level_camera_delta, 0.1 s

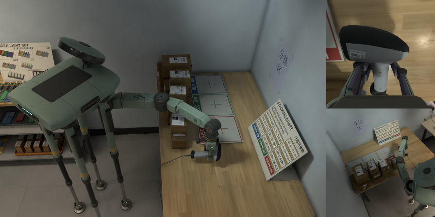R 262 1362 1034, 0 100 0, 0 0 -100, 50. Base. Camera 1438, 0 69 73, 100 1 0

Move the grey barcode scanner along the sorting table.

R500499500500500500494 B500500500
